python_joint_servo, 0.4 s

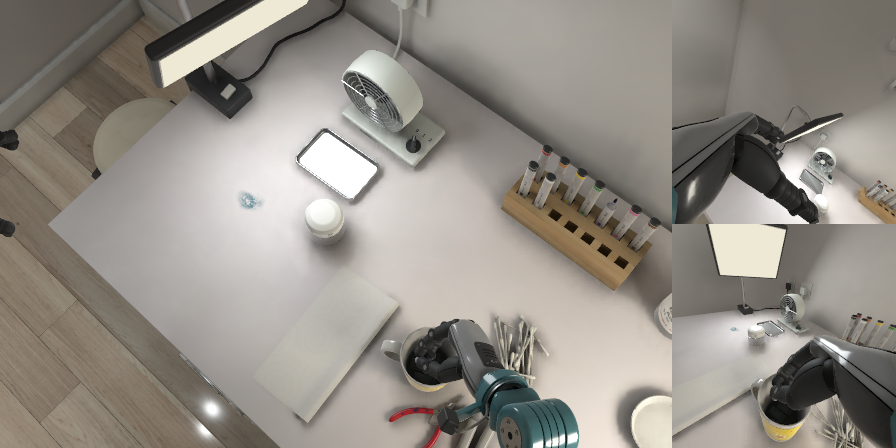R joints -25 46 38 123 79 -59 20, 388 -381 871, 10 57 -82, 98 -17 0, 0, tips 16 39 124, 21 51 124, 3 56 126. L joints 68 32 -24 114 62 -77 85, 556 87 1156, 8 -88 -48, -99 -13 6, 96, tips 15 12 123, 21 -106 124, 4 -106 125. Torso joints 249. Camera 175 -319 1864, 39 5 -92, -5 -100 -7
right.servo_j([-0.430, 0.798, 0.663, 2.143, 1.385, -1.038, 0.350])
right.gripper.move(0.000)
right.move_thumb(0.016, 0.039, 0.124)
right.move_index(0.021, 0.051, 0.124)
right.move_middle(0.003, 0.056, 0.126)
left.servo_j([1.184, 0.556, -0.425, 1.989, 1.075, -1.350, 1.480])
left.gripper.move(0.096)
left.move_thumb(0.015, 0.012, 0.123)
left.move_index(0.021, -0.106, 0.124)
left.move_middle(0.004, -0.106, 0.125)
torso.move(0.249)

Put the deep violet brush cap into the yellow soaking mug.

right.servo_j([-0.424, 0.766, 0.601, 2.096, 1.364, -0.990, 0.286])
right.move_thumb(0.015, 0.045, 0.122)
right.move_index(0.021, 0.050, 0.123)
right.move_middle(0.004, 0.047, 0.122)
